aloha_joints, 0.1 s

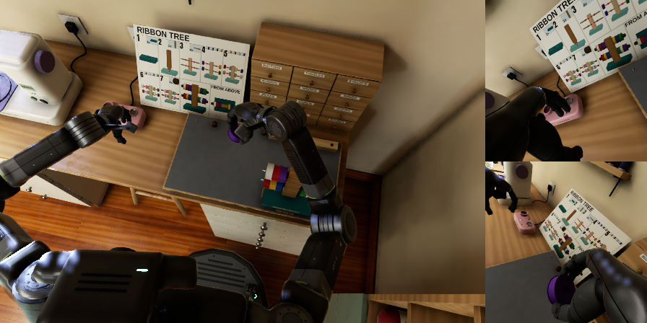R joints 55 21 -34 100 61 -89 18, 495 -40 258, -15 25 -96, 80 61 3, 42, tips 15 18 124, 24 74 125, 6 74 125, -10 42 56, -22 42 51. L joints 60 66 -60 117 48 -77 61, 476 318 186, 0 0 -100, -98 -21 0, 58, tips 15 -10 124, 24 -83 125, 6 -83 126, -10 -40 66, -21 -39 59. Torso joints 320. Base. Camera 77 -132 1059, 38 7 -92, 18 -98 0
[1.046, 1.153, -1.043, 2.037, 0.831, -1.348, 1.057, 0.60, 0.015, -0.010, 0.124, 0.024, -0.083, 0.125, 0.006, -0.083, 0.126, -0.010, -0.040, 0.066, -0.021, -0.039, 0.059, 0.966, 0.369, -0.585, 1.742, 1.064, -1.546, 0.321, 0.43, 0.015, 0.018, 0.124, 0.024, 0.074, 0.125, 0.006, 0.074, 0.125, -0.010, 0.042, 0.056, -0.022, 0.042, 0.051, 0.320, 0.000, 0.000, 0.000]

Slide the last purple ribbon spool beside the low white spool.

[1.046, 1.154, -1.043, 2.037, 0.830, -1.347, 1.057, 0.60, 0.015, -0.011, 0.124, 0.024, -0.083, 0.125, 0.006, -0.083, 0.126, -0.010, -0.040, 0.066, -0.022, -0.039, 0.058, 0.970, 0.447, -0.446, 1.700, 1.210, -1.594, 0.360, 0.28, 0.016, 0.039, 0.120, 0.023, 0.064, 0.123, 0.006, 0.063, 0.122, -0.010, 0.044, 0.055, -0.021, 0.042, 0.051, 0.320, 0.000, 0.000, 0.000]
